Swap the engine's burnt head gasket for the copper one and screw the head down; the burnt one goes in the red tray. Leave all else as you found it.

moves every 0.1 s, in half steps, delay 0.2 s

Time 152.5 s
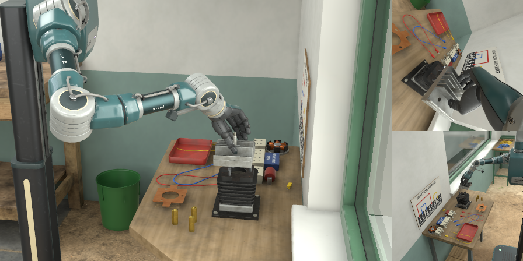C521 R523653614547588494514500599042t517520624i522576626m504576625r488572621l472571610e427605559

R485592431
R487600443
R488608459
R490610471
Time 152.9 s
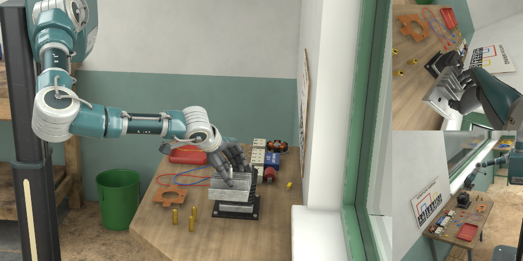C521 R520674597547588494514500599042t517520624i522576626m504576625r488572621l472571610e421607559

R494596485
R497572494t499541484
R498548500
R496532503
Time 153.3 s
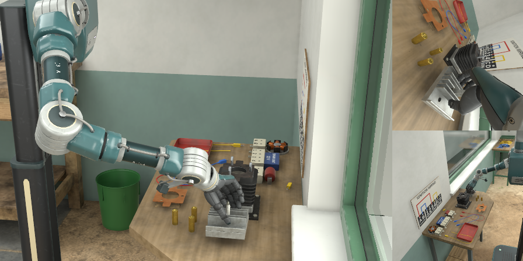C521 R520692594547588493514500599042t517520624i522576626m504576625r488572621l472571610e421618566

R496516503
hold
hold
R498496502500500500500
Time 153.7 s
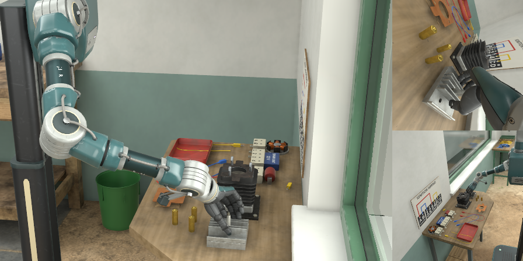C521 R520697594547588493514500599042t515520624i521576626m504576626r487572622l472571610e422621569

hold
hold
hold
R496494503
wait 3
R498498502500498500500t501537487i499476494m501488496
R498504502t500518496i499489498m500494498r500497500
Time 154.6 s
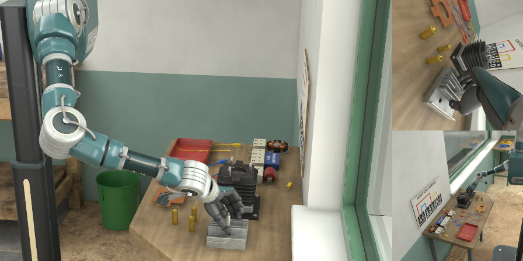C521 R520697594547588493514500599042t515520624i521576626m504577626r488573622l472571610e422620568

Rt500499500i500501500m499500500r500501500
R496500501m500501500l500501500
R496486501t500499500i500502500m500502500r500503500l500502500
R498466502499504504500t500499500i500502500m500502500r500503500l500503500
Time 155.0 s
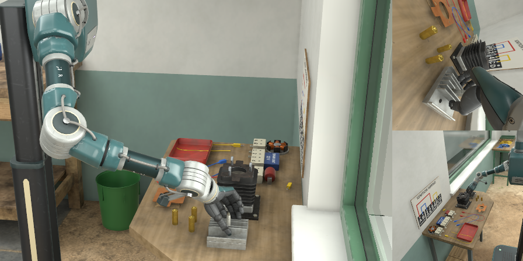C521 R520697594547588494514500599046t515517624i521578626m504578626r487573621l472571610e422621569

R502432510502522510500t500497500i500503500m500504500r500505500l500505500
R503408520504544516500t500490500i500508500m500508500r500509500l500513500
R505408534507556509500t500487500i500512500m500513500r500513500l501514500
R505424546512560500500t500485500i500515500m500515500r500516500l501515498e472496492
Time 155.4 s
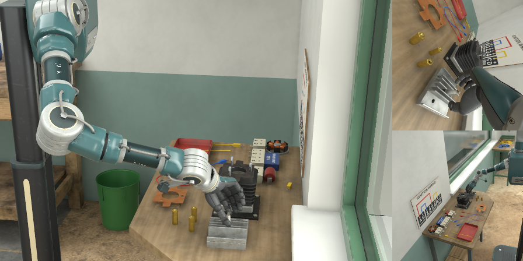C521 R520685595540591488528500596055t515513625i521582626m504583626r487579622l472578610e421613563

R506434552513560494500t500485500i500513500m500517500r500517500l500513496e461544524
R507438562523568490500t500485498i500514498m500514499r500517500l499513494e456584557
R514440577536578484500t500489498r500512500l499511495e454616598
R516454589549586492500m500503500l499508496e472630634
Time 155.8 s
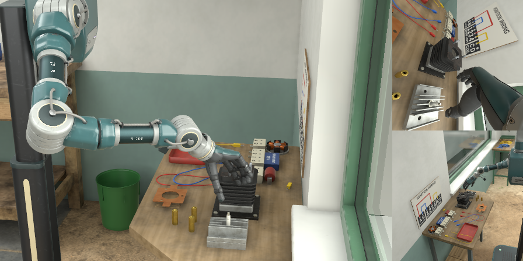C521 R522669607535592482571486569096t515492624i521603625m504605625r487603622l472598606e414619567

R521468594558586509500
R527490599557580528500
R530516601551572543500
R523536585537558541500
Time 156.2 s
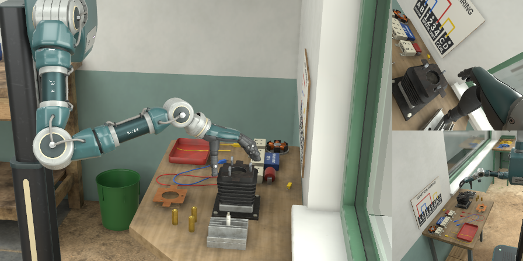C521 R526664625524597499595476518096t515487623i521606624m504606626r487607622l471604602e415644597

R512548555520536527500e538514573
R502548524508518511500e510504523
R497540505
R496528503
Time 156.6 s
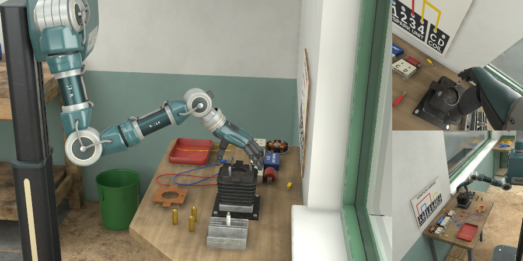C521 R529672637506599512599496486096t515487623i521606624m504606626r487607622l471605602e424648615

hold
hold
hold
hold
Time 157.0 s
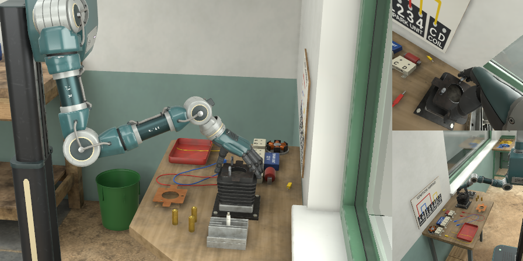C521 R529676637506599512599496486096t515487623i521606624m504606626r487607622l471605602e423649615

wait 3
Rt500504501i500498501
R497500507500498500500t500511502i500490502m500494500r500494500l501496502
R496500511500496500500t500516501i500484501m500489500r500488500l501491504
Rt500513500m500489499r500489500
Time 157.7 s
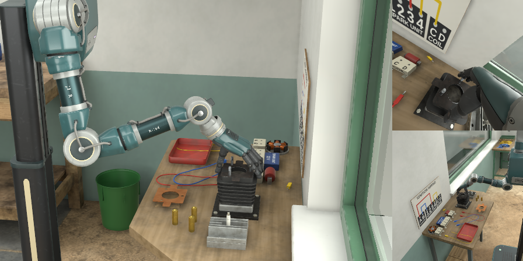C521 R529676638506599512599496486096t515492624i521602625m504605626r487605622l472603603e423649615

R497500505500500500500t501499500i500503500m500489500r500489500l500496502
R497498505500502500500t501505501i500497501m501500500r500501500l500497502
Rt501512501i500492501m500499500r501500500
Rt501520502i500490501m500498500r500499500
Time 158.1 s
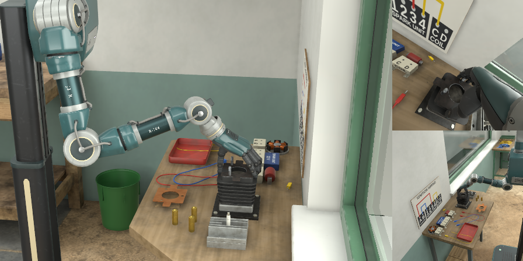C521 R529676638505599513599496487088t514495624i521598626m504597625r487597622l472596607e423649615

Rt501520501m500496500
R498498502i499489501m500494500l500499500
R500496502r500496501
R498486502
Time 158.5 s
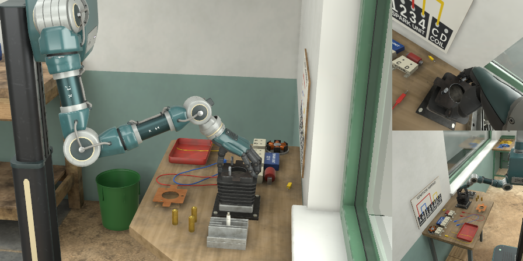C521 R528676638505599513599497487085t514498624i521598625m504599625r487599621l472593608e423649615

R498474502
R498460502r501498500
R498454502
R496460503
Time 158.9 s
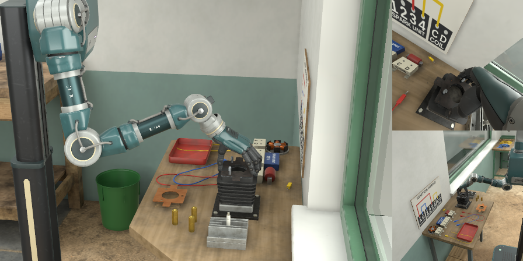C521 R528671639506599513599496487084t514498624i521598625m504597625r487598622l472593608e424648615

R497460509
R487466534500498500500t501517501i500488502m500497501r500497500e509500507
R472476569e506498501
R459492601500496502500e501500504
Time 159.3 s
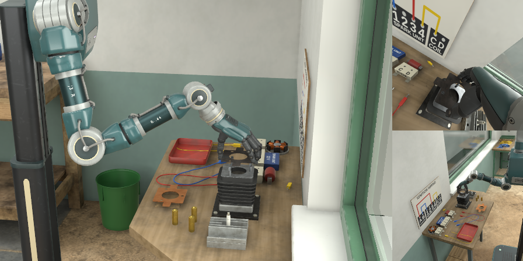C521 R528664641506599513599496487084t514499624i521598625m504596625r488598622l472593608e426648615

R455508618500494502500e505500505
R453520627500494500500e509500507
R453526627500494500500e517498503
R453528627502492502500e527494506
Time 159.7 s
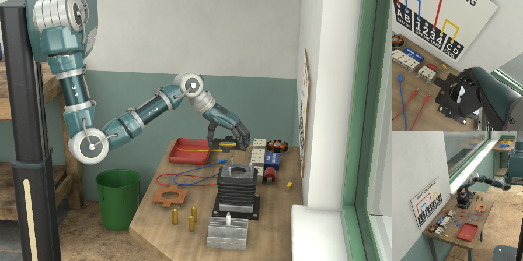C521 R518666667505599512600496491084t515499624i521598625m504596626r488597621l472593608e427648617

R454532624502492502500e538490508
R454536622502492502500e527498530
R454540622502492502500e507506558
R452542623502492502500e492510576
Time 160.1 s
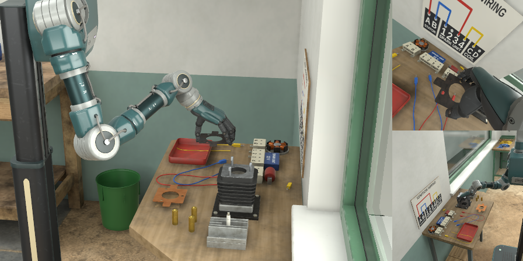C521 R510672689503599513600497496084t515499624i521598625m504596626r488597621l472593608e433647620

R452544623500492500500e488508579
R454548620500492500500t499517501i501488502r499497501e490504578
R455552616502492502500e516494564
R460556607502494502500e542484548
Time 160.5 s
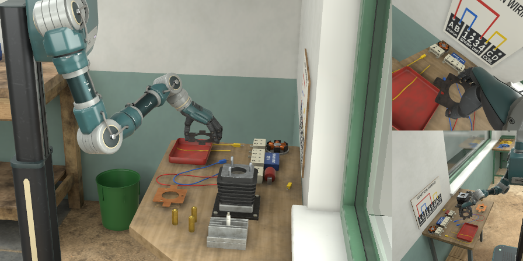C521 R500681714502599514600498501084t515499624i521598625m504596626r487597621l472593608e431649636

R466556592500496500500e555478540
R476548564e545478529
R485536535502498500500e533484515
R494520511e516492502
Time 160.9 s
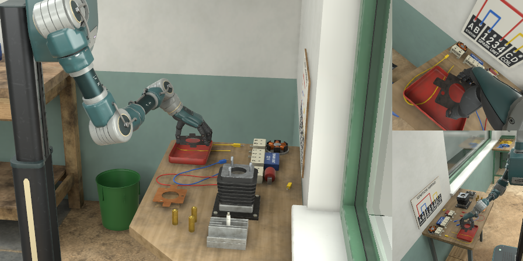C521 R493693733501599514600498504084t514499624i522598625m504596626r487597622l472593607e440645645

Re506498499
hold
R498498500t501517501i499488501m501497499r501498500
R498500500
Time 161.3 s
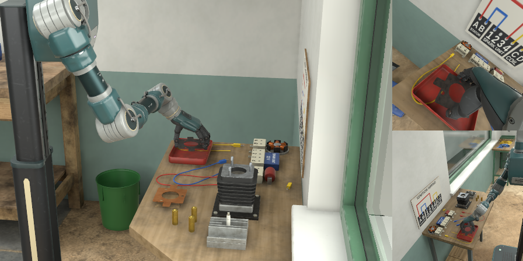C521 R493695734501599515600498505084t514499624i522598625m504596626r487597622l472593607e442644646

R496510499e512496496
R495522497e523490494
R497528496e527488494
R497528496e524490496
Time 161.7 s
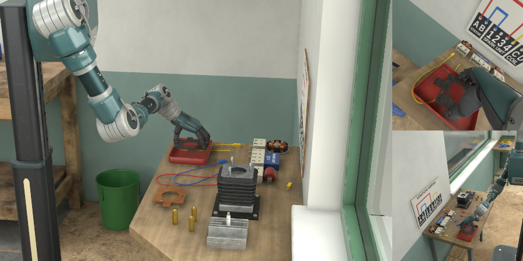C521 R492698734501599515600498505084t514499624i521598625m504596625r488597622l472593607e444643645

R496518499e516494498
hold
hold
R498502500500514502500t501513501i500491501m500498500l500498501e504496512
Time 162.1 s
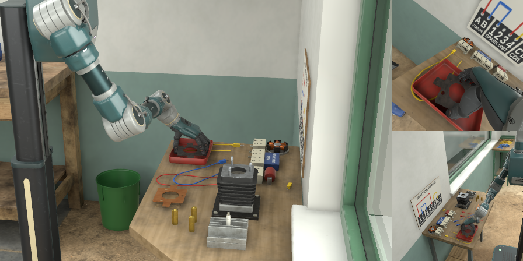C521 R492701734501599515600498505083t514499624i521598625m504596625r488597622l472593607e448642644

R500504500500526502500t500504500i500497500m500499500r500499500l500500501e508492523
R500504500498528500500t500499500i500501500m499501500r500501500l500501500
R500502498498522500500t500498500i500501500m499502500r500501500l500502499
R500488498500514502500t501498500i500502500m499503500r500502500l500503499
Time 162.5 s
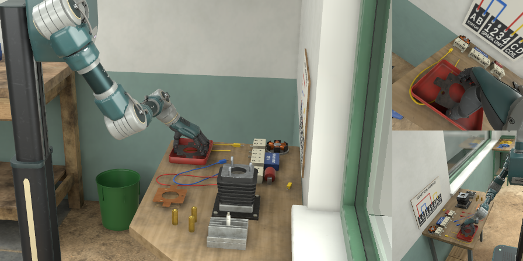C521 R493701734503599515600498492084t513498624i521599625m506596625r488598622l472593608e448641648

R499468496t502497500i500502500m499504500r500503500l500503499
R496442486504502497500t502494500i500503501m499506500r500504500l500506497
R493428469507500493500t501495500l500507497
R485430431514500484500t501498500i500499501m499502500r500499500l499506497
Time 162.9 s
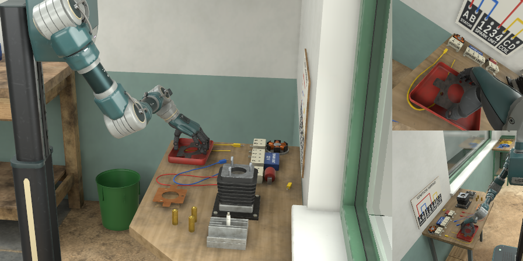C521 R493694732505599516599497486094t514493624i522603625m504601625r488602622l473596606e448641647

R480440394523500476500r500499500
R473458366526500470500m500499500l499502499
R472470361523500468500e454490331
R472484361514500474500e456474345
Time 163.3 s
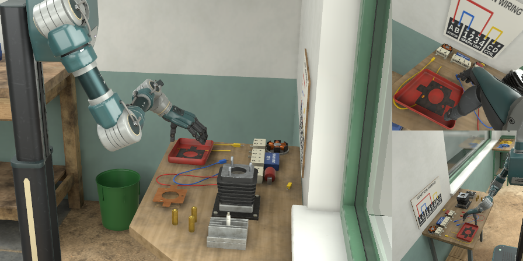C521 R490683714519594528598485485095t515492624i521602626m504602625r488602622l472600605e443644621

R475492364505502481500e458462359
R475500366493502491500e463454376
R476504370484500502500e471444391
R480512370476500516500e481436402
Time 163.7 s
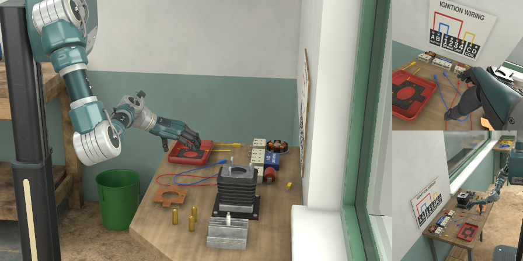C521 R485681686532589532595473483094t515492624i521601626m504601625r488602622l472600605e434637592

R482522373474500526500e489432413
R486536383477500532500e493434426
R487548401483500533500e493444442
R492548434490500524500e495466468
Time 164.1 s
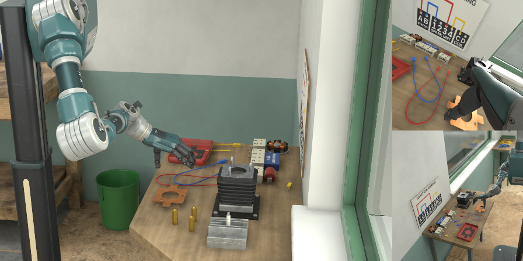C521 R481685659517597518598486487094t515492624i521601626m504601625r488602622l472600605e431624574

R495540468494500513500e498488488
R497522492
hold
hold
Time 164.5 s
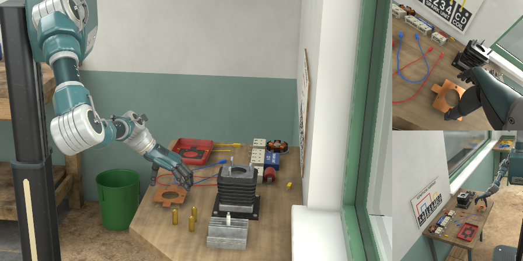C521 R479694649505599513599497487094t515492624i521601626m504601625r488602622l472600605e431620570

R498500502
R498502502t500497499i500502499m500503500r500503500l500503498
R496516503t500495499i500504498m500505500r500505500l500505497
R496530501t500496499
R496538499
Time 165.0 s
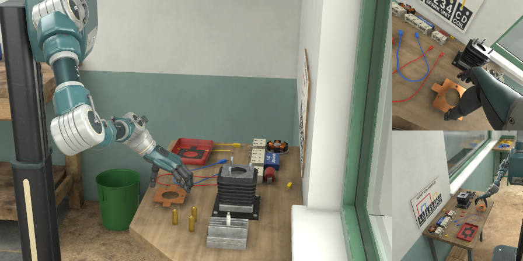C521 R479694649505599513599496487096t515491624i521602625m504603625r487604622l473600605e430620570

R496536499
R496522499
Rl499502499
hold
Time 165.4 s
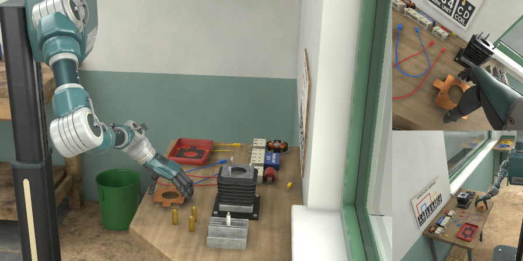C521 R479702648505599512599496487096t515488623i522605624m504606625r487607622l473602603e429622572

hold
Rt500502501i500499501m500499500r500499500l500499500
R500500502500500498500t500511501i499488501m500493500r500494500l500495503
Rt500516501i499483501m500488500r500488500l500492504
